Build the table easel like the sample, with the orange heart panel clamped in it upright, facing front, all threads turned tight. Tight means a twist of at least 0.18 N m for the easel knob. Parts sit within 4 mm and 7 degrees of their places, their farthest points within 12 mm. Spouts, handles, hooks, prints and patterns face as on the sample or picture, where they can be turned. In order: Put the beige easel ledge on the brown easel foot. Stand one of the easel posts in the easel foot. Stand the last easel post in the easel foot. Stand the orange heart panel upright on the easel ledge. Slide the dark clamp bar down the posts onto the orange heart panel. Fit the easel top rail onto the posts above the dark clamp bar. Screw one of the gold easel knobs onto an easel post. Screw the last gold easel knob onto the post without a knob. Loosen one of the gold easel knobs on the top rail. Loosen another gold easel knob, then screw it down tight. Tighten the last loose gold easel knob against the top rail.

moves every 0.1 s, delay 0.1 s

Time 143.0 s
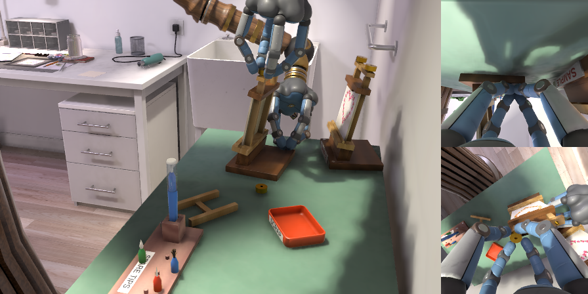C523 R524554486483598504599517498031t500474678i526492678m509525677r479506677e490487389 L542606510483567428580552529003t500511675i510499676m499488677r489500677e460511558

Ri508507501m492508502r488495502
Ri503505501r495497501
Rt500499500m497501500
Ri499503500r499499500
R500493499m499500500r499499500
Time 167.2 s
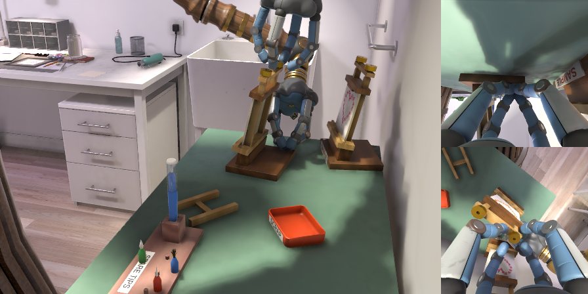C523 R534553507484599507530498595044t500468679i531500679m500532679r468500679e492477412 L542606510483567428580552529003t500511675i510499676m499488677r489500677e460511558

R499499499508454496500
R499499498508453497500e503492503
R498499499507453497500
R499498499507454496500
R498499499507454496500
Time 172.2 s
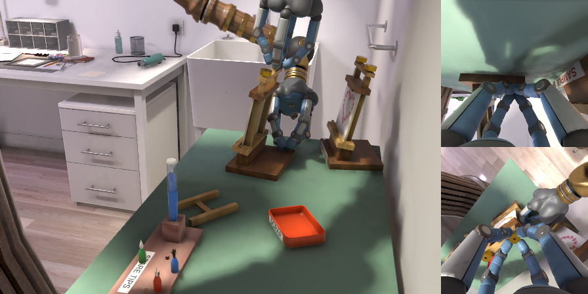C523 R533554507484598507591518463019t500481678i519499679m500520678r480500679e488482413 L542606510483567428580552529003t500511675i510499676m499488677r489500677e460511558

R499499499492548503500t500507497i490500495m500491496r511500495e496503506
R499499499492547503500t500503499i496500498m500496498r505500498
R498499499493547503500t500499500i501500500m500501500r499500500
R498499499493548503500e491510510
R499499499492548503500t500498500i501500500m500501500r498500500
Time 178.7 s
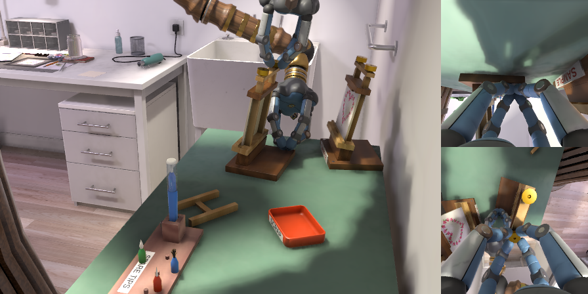C523 R532553508485599507454487588019t500480679i520497679m504518679r482502679e493475411 L542606510483567428580552529003t500511675i510499676m499488677r489500677e460511558

R498499499493543503500t500511494i483507491m491483490r514493492e498501505
R498499499495532502500t500512494i483508491m490482490r515492492
R499499498498515501500i483509490r514491492
Rt501512494i483510490m489482490r514490492
R499499499
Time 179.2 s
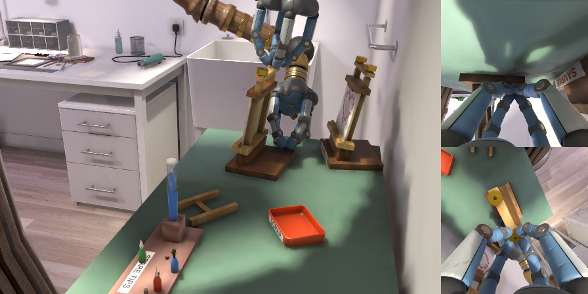C523 R532553508484599507504494600019t500480679i521496679m505519679r483503678e492476412 L542606510483567428580552529003t500511675i510499676m499488677r489500677e460511558

Rt501512494i483511491m487482490r514488492
R499499499499510501500t501512494i482512491
R499499499497523502500
R499499499497522501500
R498499498498511500500t501512494i482512490m486482490
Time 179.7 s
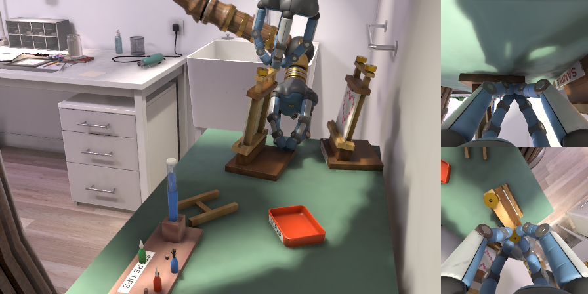C523 R532553508484598507523497597019t500480679i521496679m505519679r483503679e492477412 L542606510483567428580552529003t500511675i510499676m499488677r489500677e460511558

R499499498499504500500t501512494
R499499499t502512494
Rt502511494i483509490m489482490r514491492
Rt501506497i492504496m496491496r507496497
Rt500499500i500501500m499500500r500499500
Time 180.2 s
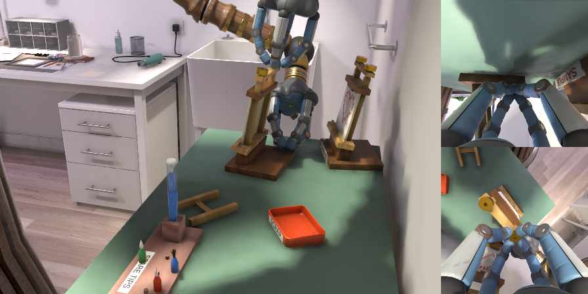C523 R532553508484599507527498596019t500480679i521496679m505519679r483504679e492477412 L542606510483567428580552529003t500511675i510499676m499488677r489500677e460511558

Ri501501500m499501500r499499500
Rt500498500i501501500m498502500r497499500
Rt500498500i502501500m498502500r497498500
Rt500497500i503501500m498503500r496498500
Rt500491500i508503500m496510500r489497500
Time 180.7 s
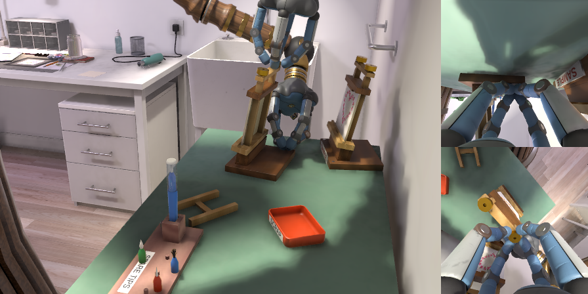C523 R532553508484599507529498596024t500477679i523495679m506521680r480505679e492477412 L542606510483567428580552529003t500511675i510499676m499488677r489500677e460511558

Rt500490500i510503500m496512500r486497500
Ri507503500r487496500
Ri504502500m498505500r495498500
Rt500500499
Rm499500499r502500500
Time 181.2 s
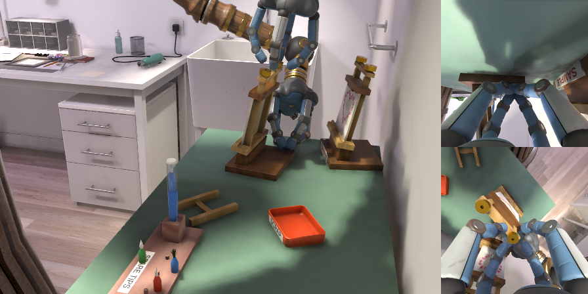C523 R532553508484599507529498596046t500467679i533500679m501533679r466500679e492477412 L542606510483567428580552529003t500511675i510499676m499488677r489500677e460511558

hold
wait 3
R499495498
R500488498
R502482497 L498499499
R503478495e506487499 L498496499
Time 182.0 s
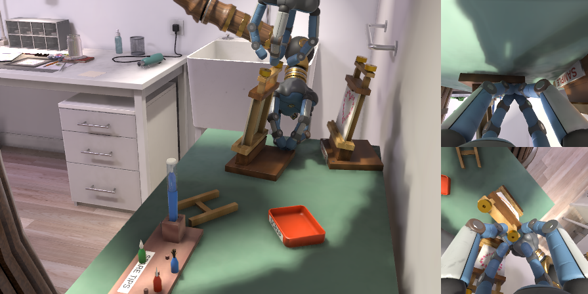C523 R533550507484599507529498596045t500468678i533500679m501533679r467500679e492476411 L542606510483567428580552529003t500511675i510499676m499488677r489500677e460511558

R503476488 L499491502t500501501i497501498m501505497r504500497
R503477478 L500485507t500509502i508501501m501494500r493500500
R504479472 L502480514t500518503i519500503m501483502r482500502
R504481472 L504478520t500518502i521500502m500481502r480500502e508487511
R503485478 L504478522i515500502r485500502e510485510
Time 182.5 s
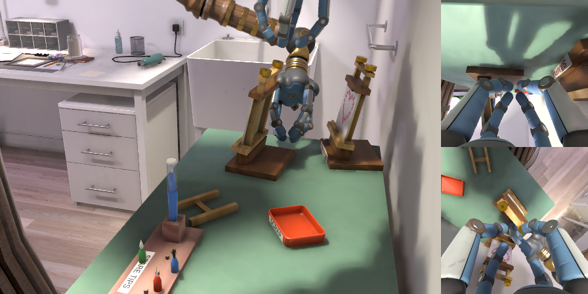C523 R536538498485599507529497596045t500468678i533500679m501533679r467500679e496473402 L543600515483567428580552529026t500524678i521500678m500479677r479500677e459510561

R502490485 L504479521e510487508
R500494492 L503484517
L501489511
L500493505i501500500
hold
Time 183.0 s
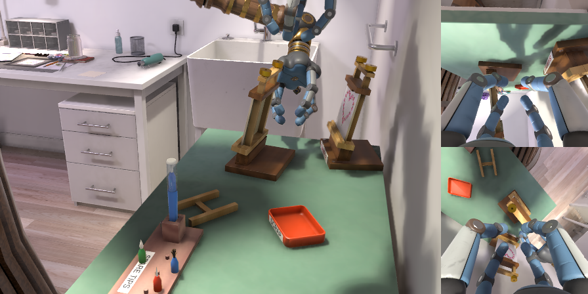C523 R537535493484599507529498596045t500468678i533500679m501533679r467500679e497472396 L545592524483567428580552529044t500532678i532500679m500468679r468500679e460504567

hold
hold
hold
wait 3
L499498498
hold
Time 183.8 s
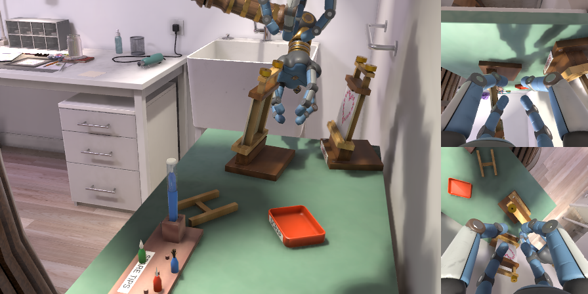C523 R537535493484599507529498596045t500468678i533500679m501533679r467500679e497472396 L545592524482567428580552529044t500532678i532500679m500468679r468500679e460504567

hold
L499498498
L505495491498503498500t500495500i494500500m500506500r505500500
L509493484497507497500t500489500i489500500m500511500r511500500
L503503486499510499500t500489500i488500500m500512500r511500500
L495513491502511501500t500489500i488500500m500512500r512500500
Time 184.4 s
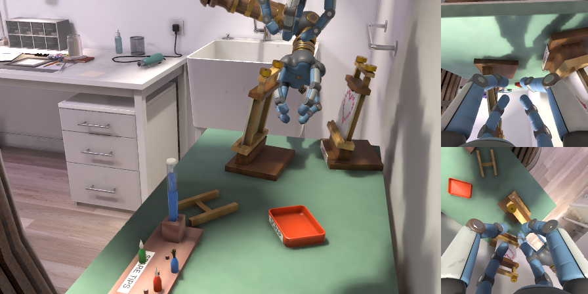C523 R537535493484599507529498596045t500468678i533500679m501533679r467500679e497472396 L547590521480565427583551523035t500527679i528500679m500473679r472500679e465503564

L490517491503508502500t500498499i495500498m500505498r505500498
L488517488502504501500t500499501i498500500m500502500r502500500
L488515485t500500501i499500500m500501500r501500500
L489514484501500500500t500496499i495500498m500505498r505500498
L491512485t500497500i498500500m500502500r502500500
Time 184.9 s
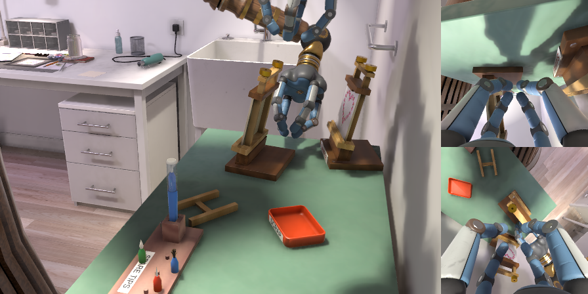C523 R537535493484599507529498596045t500468678i533500679m501533679r467500679e497472396 L543600514470567432584552514017t500519679i518500679m500482679r482500679e471505555

L493512486t500498499i498500499m500502499r502500499
L496510491t500496498i495500498m500505498r504500498
L497507496t500499500i500500501m500499500r499500500
L498505499t500497499i497500499m500503499r503500499
L497506499t500496499i494500497m500506497r506500497
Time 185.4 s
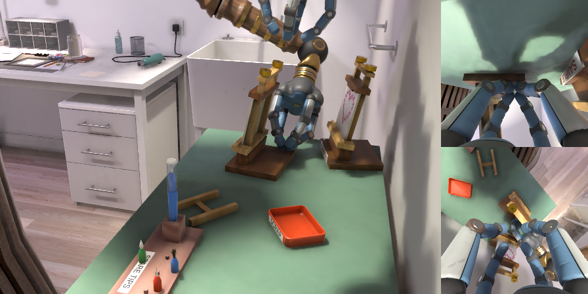C523 R537535492484599507529498596045t500468678i533500679m501533679r467500679e497472396 L541606509470567432584553515007t500512677i513499677m500486677r485500677e471506552

L496506498t500496498i492502495m500510495r509500495
L496505498r508500496
L496505498i495503498m501507497r506501498
Lt500501501i496503499r505501498
Li497503499m502506497
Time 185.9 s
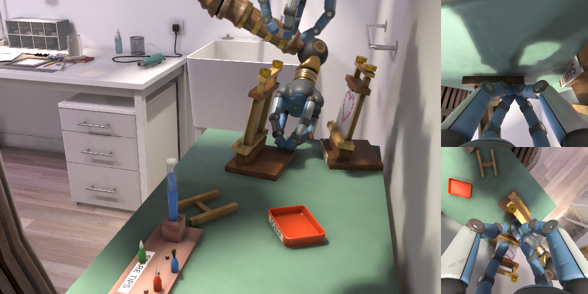C523 R537535492484599507529498596045t500468678i533500679m501533679r467500679e497472396 L542607510470567432584552515002t500508675i510497676m498487677r487499677e473506550

Lt500502501i498503499m502505497r504501498
R499500500i499500499 Lt500504502i500503501m502503499r501501500
R498505505t500503499i494500498m499495498r505500498 Li502503501m502501499r500501500
R496511512t500501500i499500500m499499500r501500500 Lt500505503i502503502m502501500r500501500
R495517520t500503499i495500498m500495498r505500498 Li503503502m502501500r500501500
R495521524t500499501i502500501m500502501r498500501 Lr500501500
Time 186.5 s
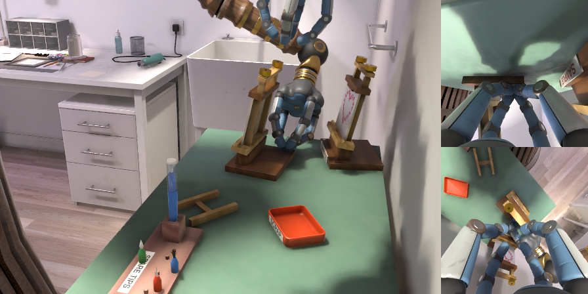C523 R536540498484598507529498596041t500469678i530500678m500530678r470500678e495473402 L542607510470567432584552515004t500509675i510497676m498486678r486499677e473506550

R494520522 Lm502501499
R495516517 Lt500506503i504503502r499501500
R496510511m500501501
R498506506
R498502502 Lt500504502i501504501m502504498r503501499
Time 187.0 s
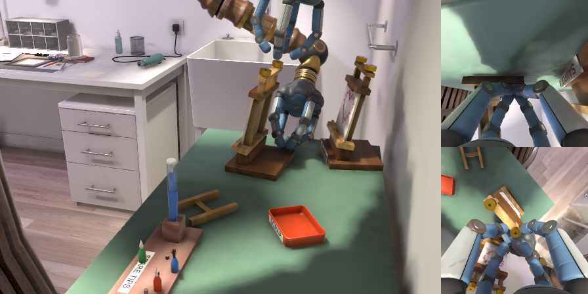C523 R534548506484598507529498596044t500468679i531500679m500532679r468500679e493474410 L542607510470567432584552514004t500509675i510496675m498485678r485499677e473506550

Lt500501501i497504499m502508496r507501497
R499499499 Lt500500501i495504498m502510495r509501496
Lr508501496
Lt500501501i496504499m502508496r506501497
Lt500503502i498504500m502506497r504501498
R499499499499511501500 Lt500504502i501504501m502503498r502501499
R499499499495530502500 Lt500505503m502502499r501501500
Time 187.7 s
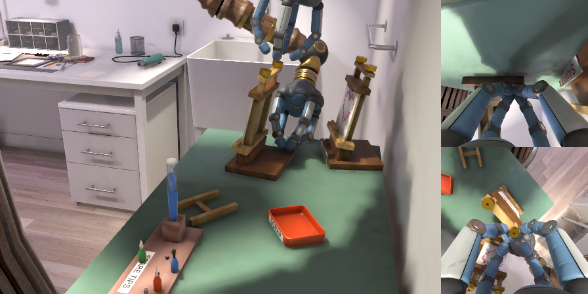C523 R534548507484599507529498596044t500468679i531500679m500532679r468500679e493475411 L542607510470567432584552515002t500508675i510496675m498486678r487499677e473506550

R499500498493543503500 Lt500506503i503504502m502501499r500501500
R499499499493547503500 Lr499501500
R499499499493548503500 Li504504502m502501499
R498500499492548504500e497503506 Li504504503m502501500
R499500499492548504500 Lt500504503i501504502m502504499r503501499e507497495
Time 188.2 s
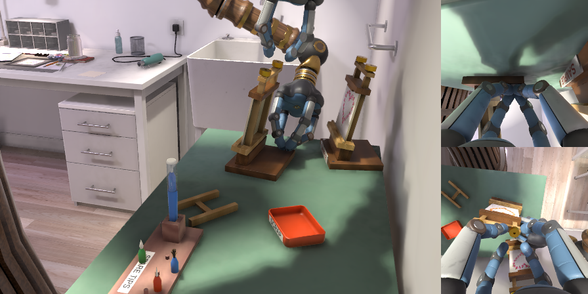C523 R534548507485599507587510549044t500468679i531500679m500532679r468500679e491479412 L542607510470567432584552515004t500508675i510496675m498485678r485499678e472506550

R499499499493547503500 Lt500503502i499504500m502506497r505501498
R499499499493547503500 Li500503500m502505497r504501498
R498500499492548504500 Lt500505502i502504501m502503498r502501499
R499499499492548503500e497502507 Lt500505503m502502499r501501500
R499500499494536502500 Li503504502r500501500
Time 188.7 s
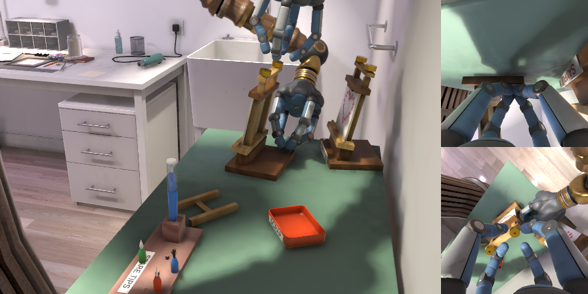C523 R534548507484598507590518459044t500468679i531500679m500532679r468500679e488482414 L542607510470567432584552515003t500508675i510496675m498486678r486499678e473505551

R498502499498517501500 Lt500504503i500503501m502504498r503501499
R498506499 Li501504501
R498510500 Lm502503499r502501499
R498510500 Lt500505503i502504502m502502499r501501499
R498507500 Lt500506503i503504502r500501499
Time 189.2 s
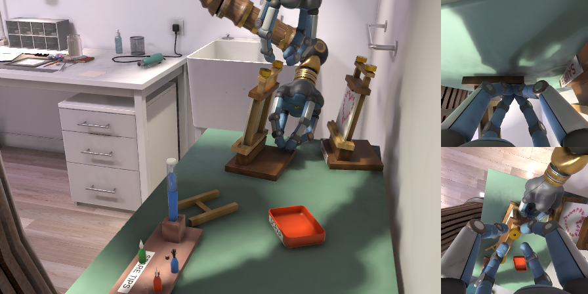C523 R534552507484598507571516431044t500468679i531500679m500532679r468500679e487484415 L542607510470567432584552515003t500508675i510496675m498485678r486499678e473505551

R498504500t500505500i495500500m500495500r505500500 Lm502501499r500501500
Li504504502r500501500
R499501499t500505500i495500500m500494500r505500500 Li503504502
Rt500505500i495500500m500494500r505500500 Lt500505503i502504502m502504499r503501499
Rt500505500i495500500m500494500r505500500 Lt500503503i500504501m502505498r504501498
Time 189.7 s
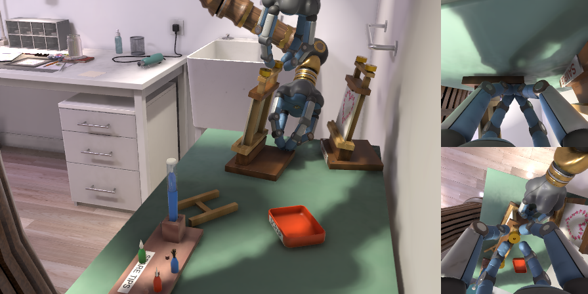C523 R533554507484599507571516432034t500473679i527500679m500527679r473500679e486485415 L542607510470567432584552515004t500508675i510496675m498485678r485499678e473505551

Rt500505500i495500500m500494500r505500500 Lt500503502m502506497r505501497
Rt500505500i494500500m500494500r505500500 Lm502504498r503501499
Rt500505500i494500500m500494500r505500500 Lt500505502i502504501m502503498r502501499
Rt500500499i494500500m500498499r506500500 Lt500505503i503504502m502502499r501501500
Rt500503498i496500498m500494497r504500498 Lt500506503m502501499r500501500
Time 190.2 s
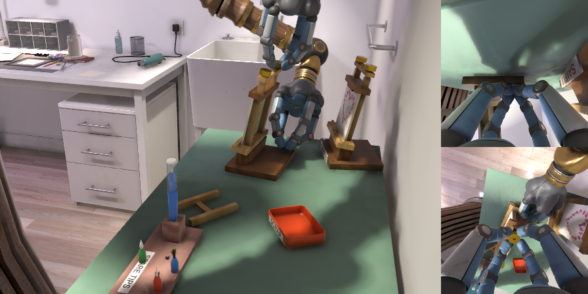C523 R533554507484599507571516432021t500480680i520500680m500520681r479500680e486485415 L542607510470567432584552515003t500508675i510497675m498486678r486500678e473505551

Rt500508496i490500494m500488494r510500494
R499500499502489499500t500512494i485501490m500483491r515500491e504492501
R498499499505470497500t500513494i483501490m500482490r517500491 Lt500505503m502502499r501500499
R499499499507457496500t500512494i484500491r516501491 Lt500504503i501503501m502504498r503500498
R498499500507452497500i485497492m503482490r516503491e505489502 Li500503501m502505498r504500498
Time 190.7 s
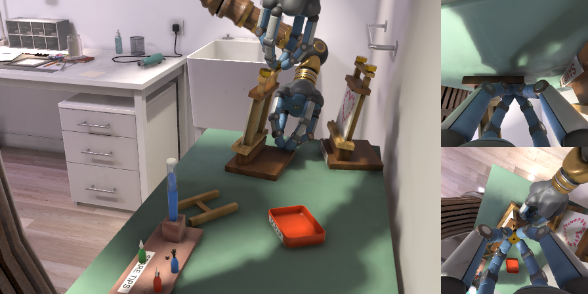C523 R533554507485599507584517449018t500481679i518502678m498519679r480498679e487483414 L542607510470567432584552514004t500509675i510497675m498485678r485500678e473505551

R498499499507451497500i487494492m507482490r517506490 Lt500503502
R499499499508451496500i488491493m512482490r517510490 Lt500504502
R499499499509451496500t499511494i489487493m517482490r518514490 Li502504501m502503498r501501499
R499498499508451496500t499511494i489484493m519483490r516517491e505491500 Lt500505503i503504502m502502499r501501500
R498498499508450496500 Lt500506503m502501499r500501500
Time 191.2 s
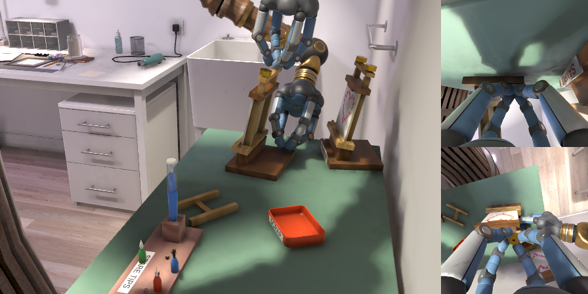C523 R533554508485599507588510546018t500481679i517505678m494519679r480495678e490479412 L542607510470567432584552515003t500508675i510496675m498486678r486499678e473505551

R498498499508451497500 Lt500505503i502504502m502503499r502501499
R498498499507453497500t499511494i483496491m502483491r513506493
R498499499507453496500t499511494i482499491m497483491r510502494e503491503
R498499499508453496500t499511494i481501491m495483491r509500495
R499499499508454496500 Lm502502498r501501499
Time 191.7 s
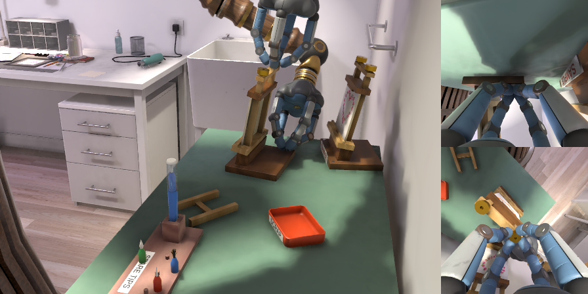C523 R532554508484599507517496598018t500481679i521496679m505519679r483503677e492476411 L542607510470567432584552514004t500509675i510497676m498485679r486500678e473505551

R499499499507454496500 Lt500505503i503503502m502502499
R499499499507454496500m499483491r512502494e503492504 Lt500506503i504503502m502501499r500501500
R499499499507454497500 Lt500505503i502504502m502503499r502500500
R499499499507454497500 Lt500504503i501504501m502504498r503500499
R498499499508454496500i482500490r512501493 Li500504501m502505498r504500498
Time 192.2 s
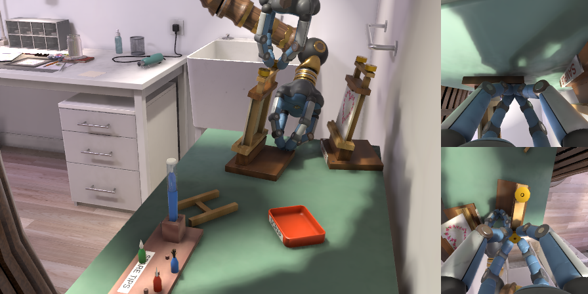C523 R532554508484598507442485580018t500481679i520498679m503519679r482502678e493474411 L542607510470567432584552514004t500508675i510496675m498485679r485500678e473505551

R499499498508454496500e503494501 Li501504501m502504498
R499499498507454496500 Lt500505503i502504502m502502499r501501499
R499499499507454496500 Lt500506503i503504502r500501500
R499499500508454496500 Li504504502m502501499
R499499499508454497500t500512494m499483491r512500494e502494503 Lr500501500
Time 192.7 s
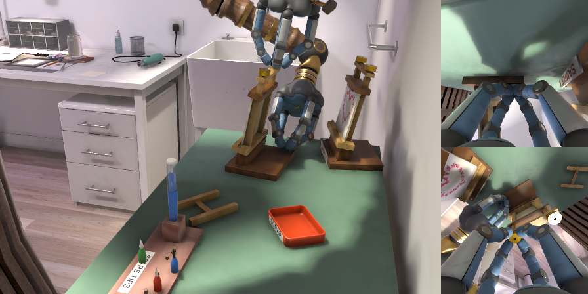C523 R532553507484599507401484504018t500481679i520498679m502519679r482501678e494472411 L542607510470567432584552515004t500508675i510496676m498485679r486499678e473505551

R499499499507454497500
R500499499506466497500
R499499499503485499500 Lt500505503i502504502m502503499r502501499
Rt501512493i482500490 Lt500504503i501504501m502504498r503501498
hold
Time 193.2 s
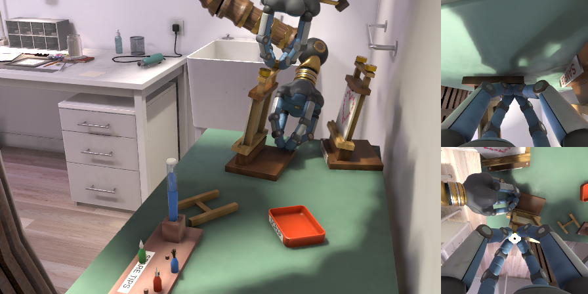C523 R532554507484598507420491441018t500481679i520499679m501519679r482500678e495470411 L542607509470567432584552515004t500508675i510496675m498485678r485499678e473505551

Rt501511494i483500491r511501494
Rt500505497i492500496m500492496r506500497 Lt500505503i502504502
Rt500499500i500499500m500499500r500499500 Lt500506503m502502499r501501500
Rt500499500i501500500m500501500r499500500 Li503504502
Rt500499500i501500500m500502500r498501500 Li504504502m502501499r500501500
Rt500499499i502500499m500502499r498501499
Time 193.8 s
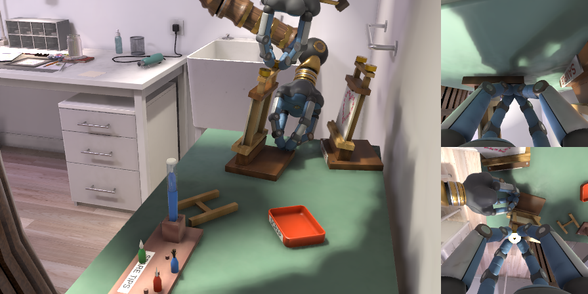C523 R532553507484598507420491441022t500479679i522499680m501520680r480499679e495470411 L542607510470567432584552515004t500508675i510496676m498485678r485500678e473505551

Rt500497500i503500500m500503500r497500500
Rt500492499i509500499m500509499r491500500 Lt500504503i501504501m502504498r503500498
Rt500491500i509501500m499510500r490500501 Lt500503502i499504500m502507497r506500497
Lt500502502i498504500m502508497r507501497
hold
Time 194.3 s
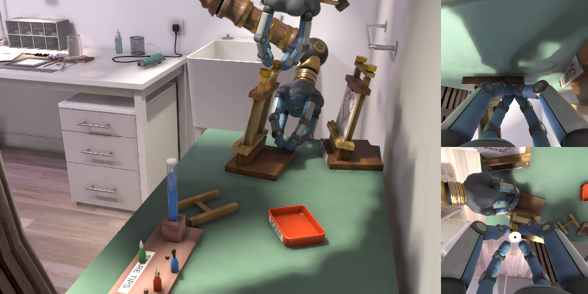C523 R532553507484598507420491441037t500471679i529499678m501528679r473500678e495470411 L542607510470567432584552515003t500508675i510496675m498485678r486499677e473505551

Ri501500500 Lt500503502m502506497r504501498
Rr499500500 Lt500504502i500504500m502504497r503501498
R499494499 Lt500505503i502504501m502503498r501501499
R501486498 Lm502502499
R502484498 Lt500506503i503504502m502501499r500501500
R501488498
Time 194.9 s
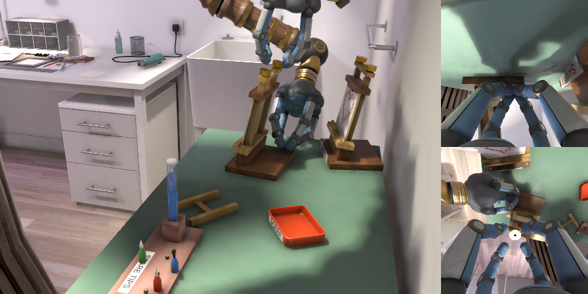C523 R533550507484598507420491441043t500469679i532500679m500532679r468500679e496468410 L542607510470567432584552515003t500508675i510496675m498485678r486499678e473505551

R500492498 Lm502501499
Lt500505503i502504502m502503499r502501499
Lt500503502i499504500m502506497r505501497
Lt500502502i498504500m502508497r506501497
Lm502507497
R496500493 Lt500503502i499504500m502506497
